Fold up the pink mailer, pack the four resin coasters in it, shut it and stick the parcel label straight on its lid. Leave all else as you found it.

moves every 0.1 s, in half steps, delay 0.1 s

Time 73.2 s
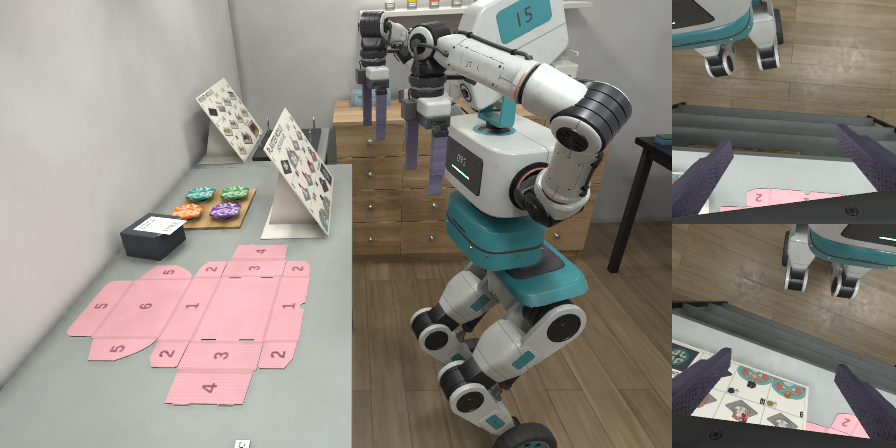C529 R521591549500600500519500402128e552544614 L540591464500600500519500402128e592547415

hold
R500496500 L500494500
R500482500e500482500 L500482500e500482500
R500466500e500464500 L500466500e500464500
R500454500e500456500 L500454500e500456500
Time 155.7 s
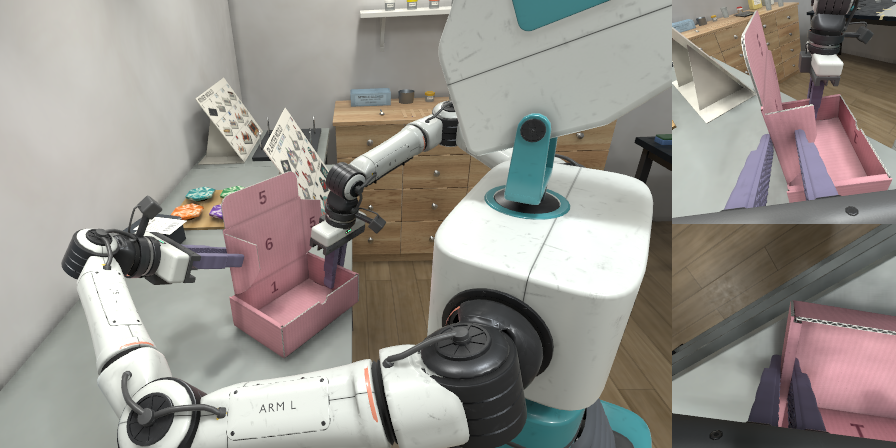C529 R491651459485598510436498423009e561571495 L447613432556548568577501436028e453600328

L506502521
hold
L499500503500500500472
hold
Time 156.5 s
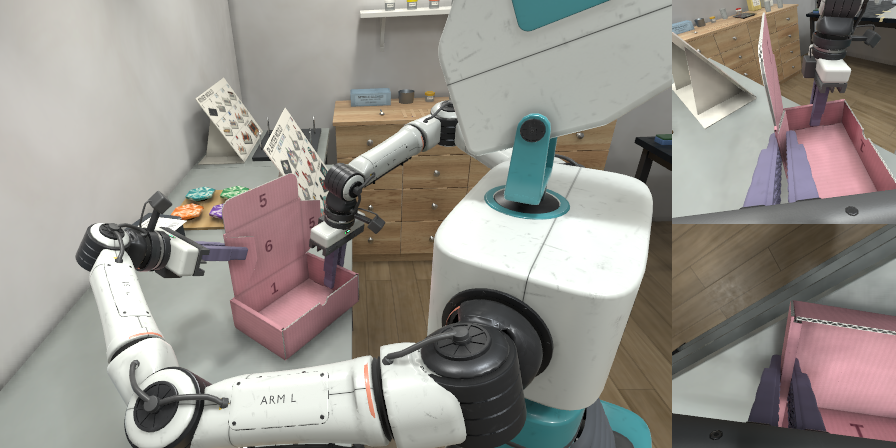C529 R491651459486598511437500423009e560571495 L449614436557547567576500435007e454600332

hold
hold
R500500500500500500500
hold
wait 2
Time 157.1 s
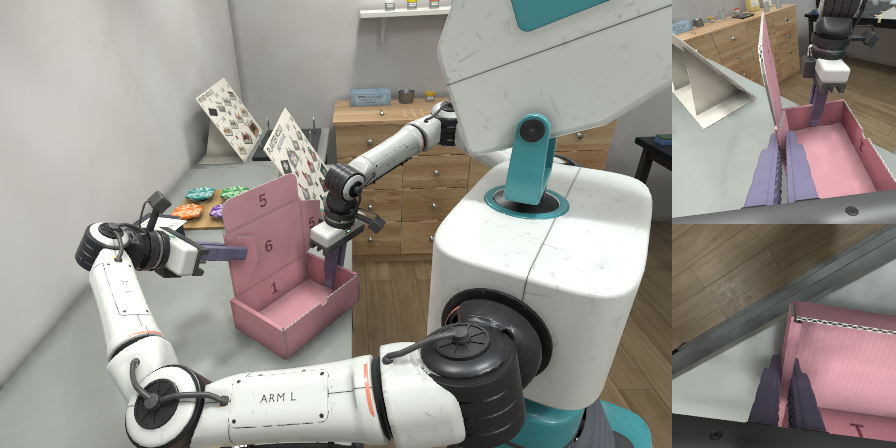C529 R491651459486598511437499423009e560571495 L449614436557547567576500435006e454600332

hold
R500500500
hold
hold
hold
R500500500500500500517
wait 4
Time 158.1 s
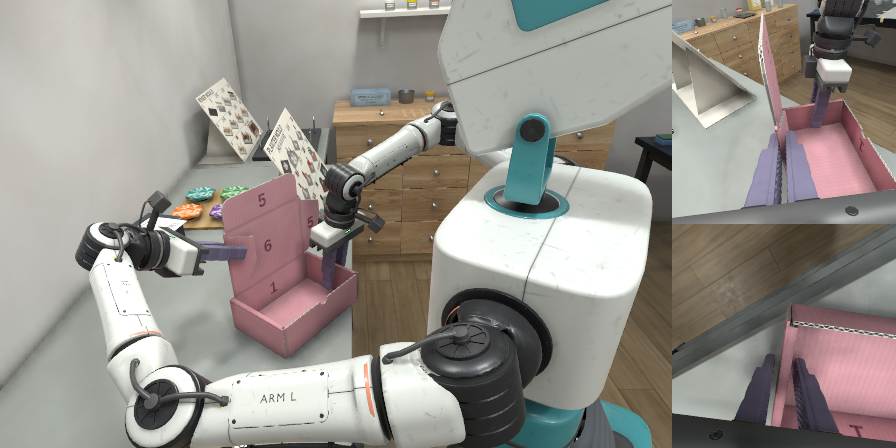C529 R491651459486598511437499422026e560571495 L448614437556547568577500436006e454600332

hold
R500488500497502499500
R500450500487512502500
R500416500478520504513
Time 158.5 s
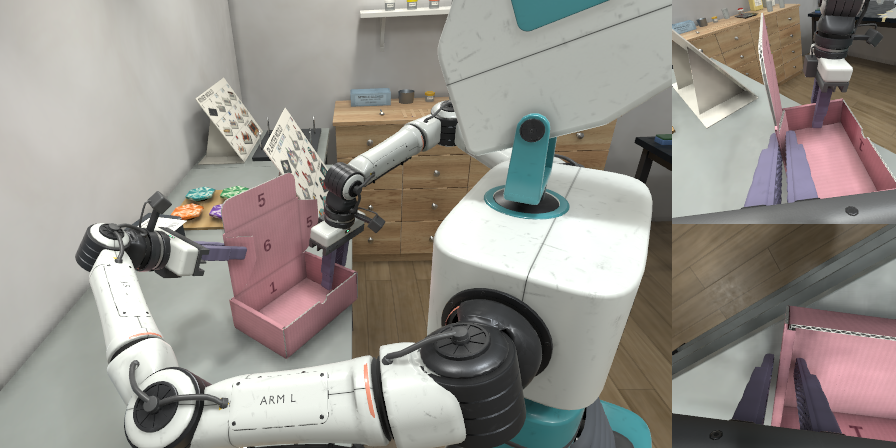C529 R491650459486598510436499423026e560570495 L448614436556547568577500436006e454600332

R502408504473522504500 L502500499
R504422507472524503500
R507450514474526502500
R511474517473526500500
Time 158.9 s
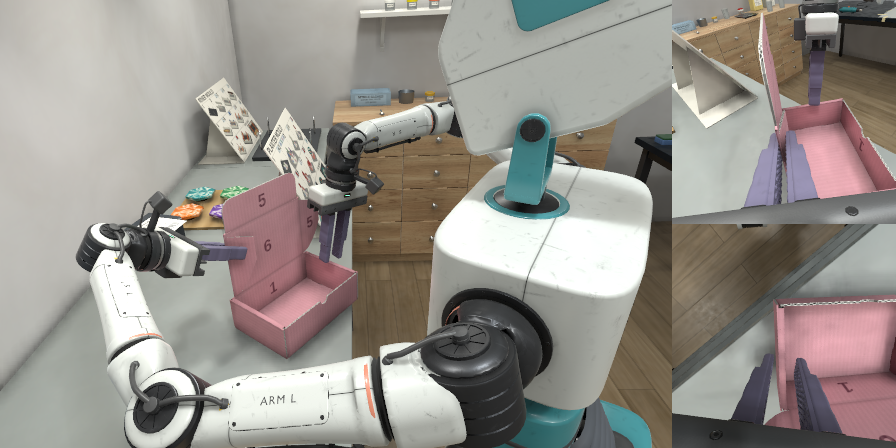C529 R491632460483598494425484436036e569567498 L448614436556547568577501436006e454600331

R512488519473526500500
R513492521473526500500
R513490521475526499500
R514490520475528499500
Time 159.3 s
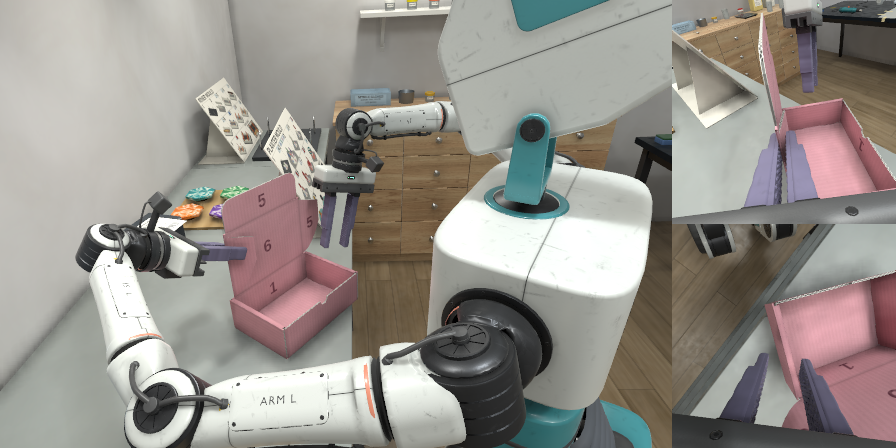C529 R493628464480596478414472457039e578570502 L448614436556547568577500436006e454600331

R514492520473528500500e543514510
R513490521473526500500e542514508
R513490521473526500500e541514506
R512492519473526500500
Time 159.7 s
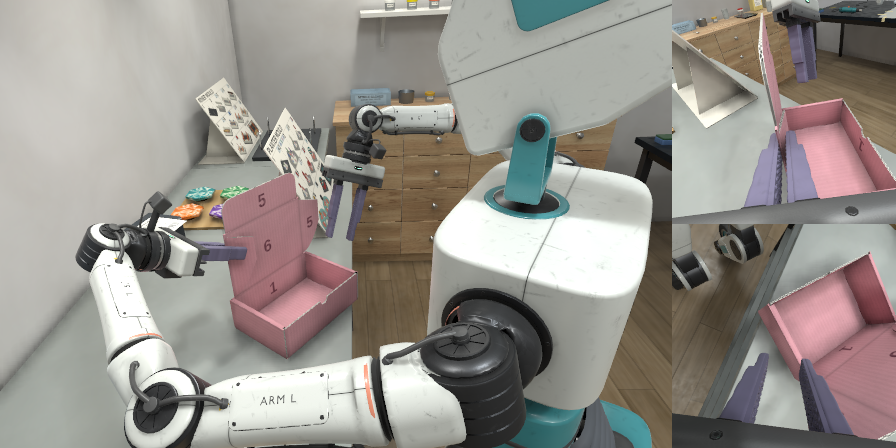C529 R496626468475590464408467481039e587574504 L448614436556547568577500436006e454600332

R513492521475526499500
R513490521475526499500
R512490519473528500500
R510492520473526500500
